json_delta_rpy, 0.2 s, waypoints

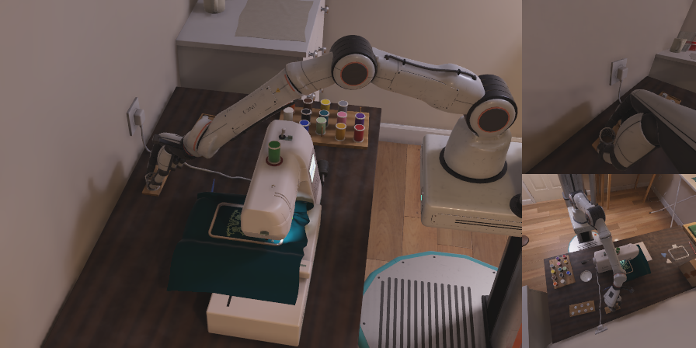R 922 42 785, 45 19 -87, 39 -92 0, 17, tips 22 39 176, 22 93 178, 9 61 100, -14 57 89, -30 56 80. Base. Camera 372 1436 2060, 13 -75 -65, -99 -16 0

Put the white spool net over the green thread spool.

{"arm": {"position": {"x": -5.5, "y": 1.0, "z": 41.4}, "grip": 0.02, "thumb": {"thumb_x": 0.4, "thumb_y": 6.8, "thumb_z": -1.0}, "index": {"index_x": 0.6, "index_y": -5.5, "index_z": -1.3}, "middle": {"middle_x": 0.1, "middle_y": 0.6, "middle_z": -7.2}, "ring": {"ring_x": -0.8, "ring_y": 1.6, "ring_z": -6.5}, "little": {"little_x": 0.0, "little_y": 1.8, "little_z": -5.4}}, "base": {"forward": 0.3, "left": -0.5, "turn_left": 0.0}}
